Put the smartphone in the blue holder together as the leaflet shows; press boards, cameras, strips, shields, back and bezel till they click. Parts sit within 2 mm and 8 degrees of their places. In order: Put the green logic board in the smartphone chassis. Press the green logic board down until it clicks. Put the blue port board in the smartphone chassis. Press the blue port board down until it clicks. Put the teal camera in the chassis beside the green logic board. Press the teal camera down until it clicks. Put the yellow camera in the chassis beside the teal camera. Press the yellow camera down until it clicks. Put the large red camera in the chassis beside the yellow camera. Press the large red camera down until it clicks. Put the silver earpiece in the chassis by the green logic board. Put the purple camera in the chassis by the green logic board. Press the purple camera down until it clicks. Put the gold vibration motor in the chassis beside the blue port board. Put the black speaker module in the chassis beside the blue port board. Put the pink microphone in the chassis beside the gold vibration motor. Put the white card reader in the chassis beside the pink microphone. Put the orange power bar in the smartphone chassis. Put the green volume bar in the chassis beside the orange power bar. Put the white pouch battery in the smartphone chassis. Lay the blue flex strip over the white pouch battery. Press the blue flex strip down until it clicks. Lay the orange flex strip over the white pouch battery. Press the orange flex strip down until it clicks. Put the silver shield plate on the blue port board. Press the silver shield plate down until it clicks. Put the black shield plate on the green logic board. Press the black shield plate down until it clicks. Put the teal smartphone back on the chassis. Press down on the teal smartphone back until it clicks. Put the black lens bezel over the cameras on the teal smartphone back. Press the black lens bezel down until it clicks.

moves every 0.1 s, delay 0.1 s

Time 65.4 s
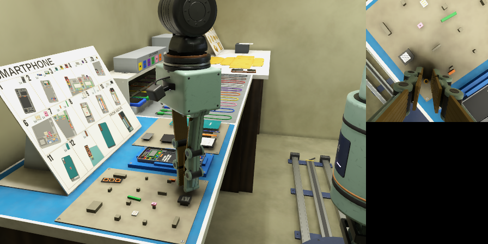C520 R505586401500600500450500587018e552395421

hold
hold
hold
hold
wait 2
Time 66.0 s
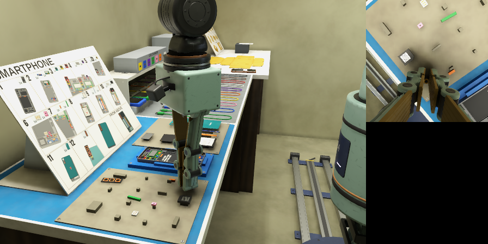C520 R505586401500600500450500587009e552395421

hold
R500498500
R500495501
R501490506500496500500
R502486512500492500500
R503486519500487500500
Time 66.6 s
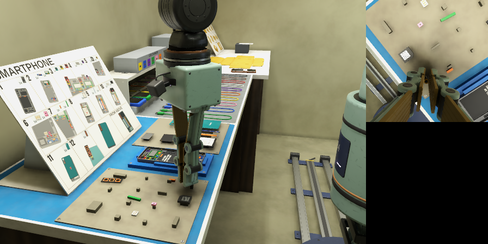C520 R505583402500600500447500585009e553394422

R504489524500484500500
R504494526500483500500
R504496526500483500500
R504498526501482500500
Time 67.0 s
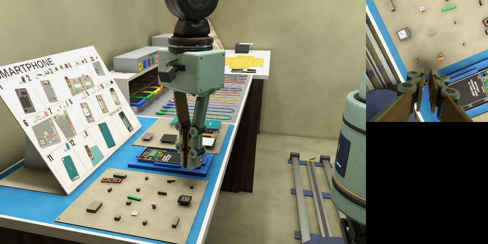C520 R507579412500600499429500571009e556389429

R504499526501482499500
R505500526501482500500
R504502526501483500500
R505504526501483500500
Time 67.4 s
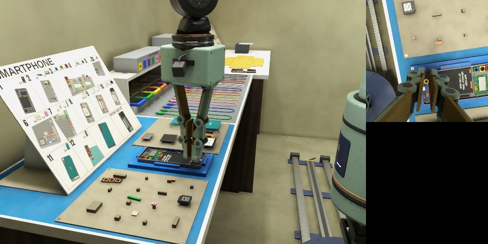C520 R509579423500600499413500549009e557387437

R503506525501483500500
R503509521501486500500
R503512515501490500500
R502511508501495500500
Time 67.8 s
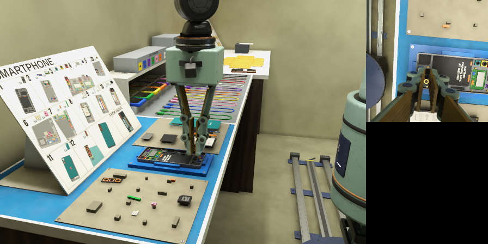C520 R510582433500600499404500529009e555388443

R501507503
hold
R499501500501500500500
hold
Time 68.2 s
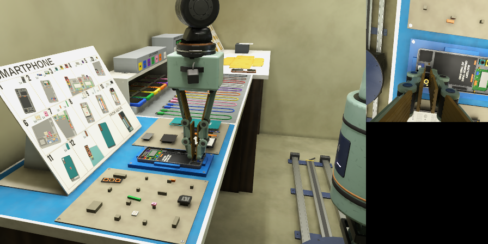C520 R511585434500600499404500526009e552390443

hold
hold
hold
R499500501
hold
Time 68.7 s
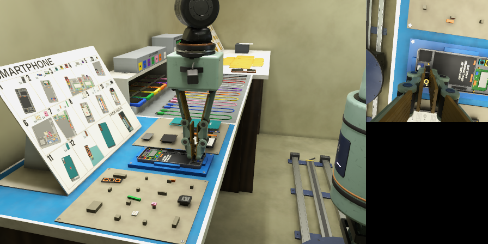C520 R510585434500600500403500526009e552390443

hold
hold
R501500499
hold
hold
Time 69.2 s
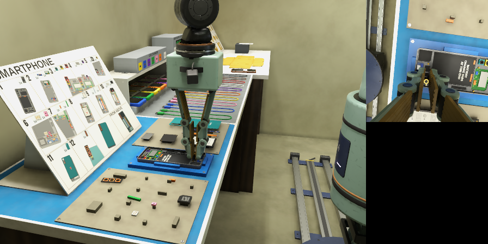C520 R510585434500600500404500526009e552390443

R500500500
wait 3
R499500501
hold
hold
R501500499
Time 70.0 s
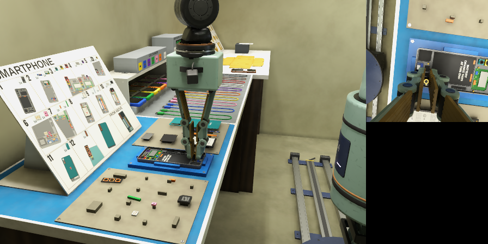C520 R510585434500600500404500526009e552390443

hold
R501500499
hold
hold
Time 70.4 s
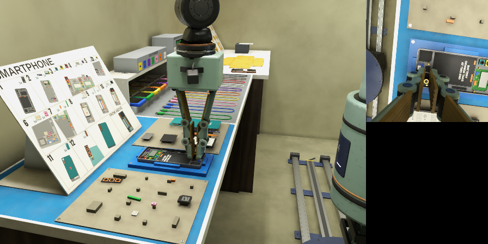C520 R511585434500600500404500526009e552390443

hold
hold
R500500500500500500503
hold
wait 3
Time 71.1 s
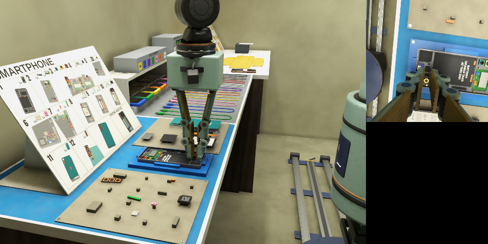C520 R511584434500600500404500526012e552390443

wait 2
R500499500
R500496499
R499491493
R498488486500500500521
R496489475
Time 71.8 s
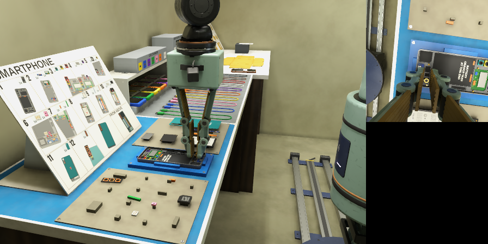C520 R510583433500600500404500526012e553388442

R494492465
R493495456
R493497452
R493499451
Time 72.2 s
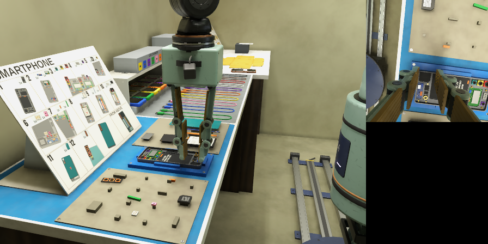C520 R508579419500600501404500526033e557388434

R493501452
R492504455
R493506458
R495508466
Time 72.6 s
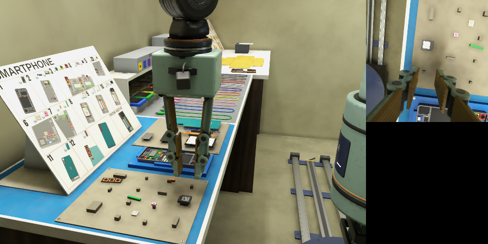C520 R505579399500600502404500526033e557391422

R496510474
R497511483
R499510491
R500506497
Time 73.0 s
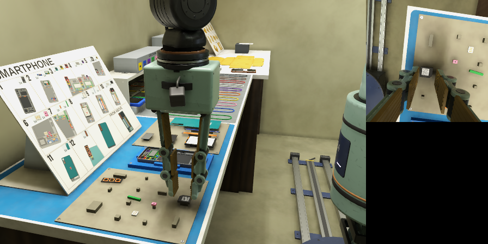C520 R503583388500600501404500526033e555396414

hold
hold
R500501499
R500502499
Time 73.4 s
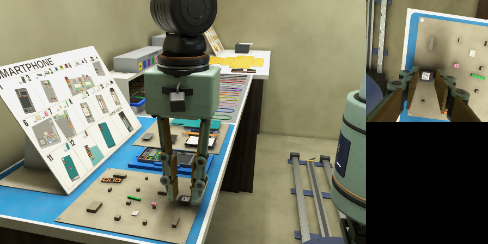C520 R503584387500600500404500526033e554396413

R500502499
R500502500
R500501500500500500489
hold
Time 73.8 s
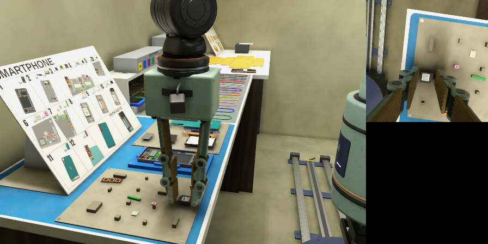C520 R503585387500600500404500526033e553397413

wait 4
R500501500500500500497
hold
hold
R500499500
R500496501
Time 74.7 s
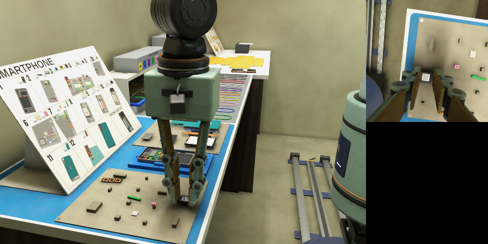C520 R503585387500600500404500526024e553397413

R501489507
R503484516
R506484530
R507488541
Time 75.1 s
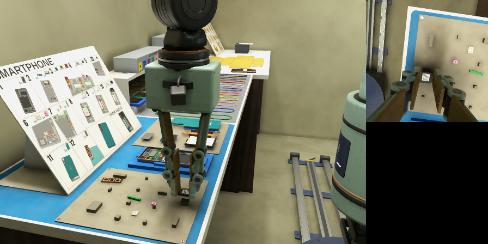C520 R504581390500600500404500526024e556394416

R508493550
R509498552
R508502548
R508506542
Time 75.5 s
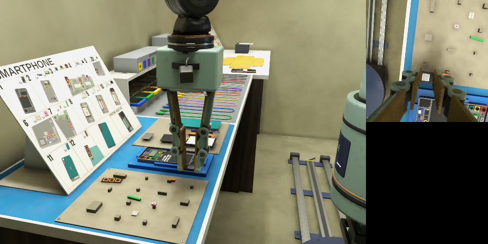C520 R507578409499600499404500526024e558388429

R506510531
R503512521
R501511509
R500507503
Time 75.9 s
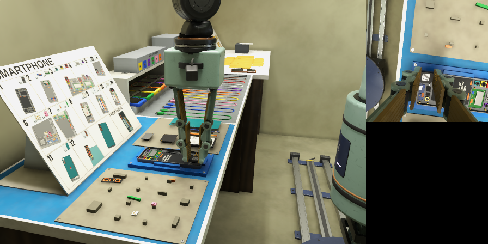C520 R510581423500600498404500526024e555388437

R500503500
hold
hold
hold
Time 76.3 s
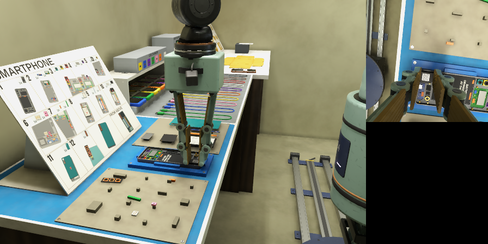C520 R510583424500600500404500526024e553390436

hold
R500500500500500500503
hold
hold
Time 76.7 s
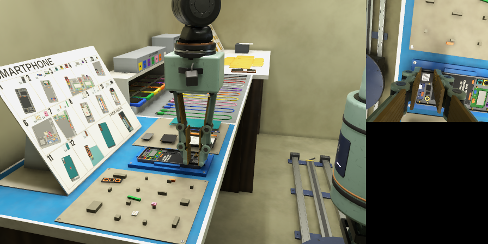C520 R510583424500600500404500526024e553390436

hold
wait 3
R500499500
R499498499
R497494495
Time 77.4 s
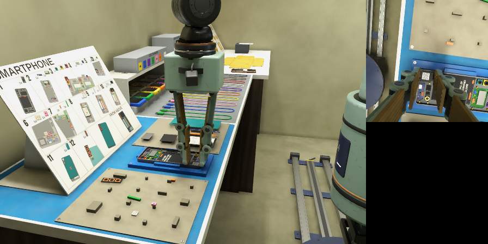C520 R510583424500600500404500526027e554389436

R494490489500500500490
R490490480
R485493471
R480496463
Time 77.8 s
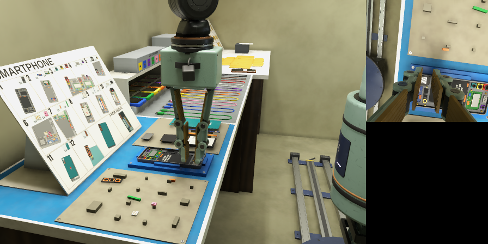C520 R507579419500600500404500526017e556388434

R478497458
R477500456
R477502457
R478505459
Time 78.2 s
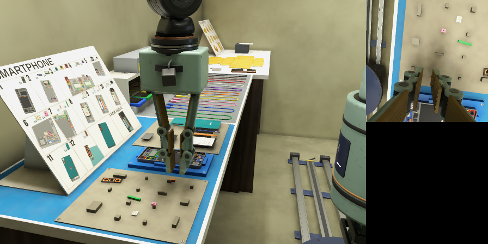C520 R498578403501600501404500526017e554392424

R480507464
R484510471
R488511477
R493511485
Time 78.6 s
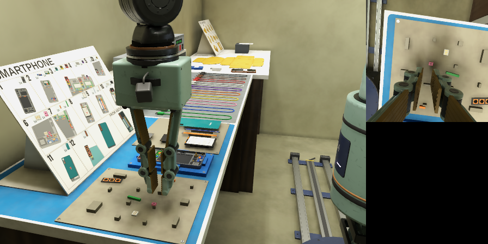C520 R490581387501600501404500526017e550399415

R496510493
R498507498
hold
hold
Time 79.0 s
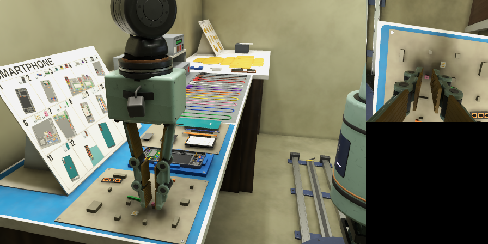C520 R488585383500600501404500526017e547403412

hold
hold
R500502500500501500500
hold
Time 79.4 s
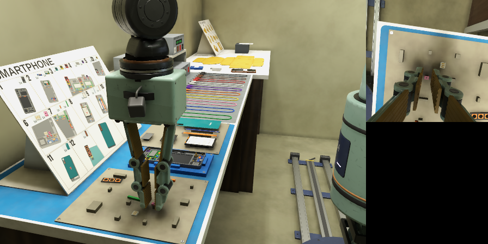C520 R488585383500600500404500526017e547402412

R500502500
R500501500
R500501500500500500490
hold
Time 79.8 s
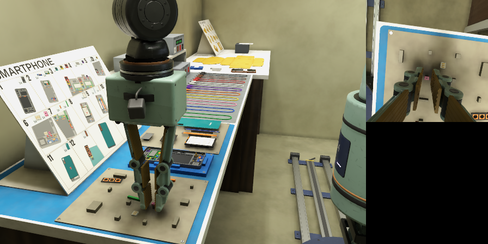C520 R488586383500600500404500527017e547403412

hold
hold
hold
hold
R500498500
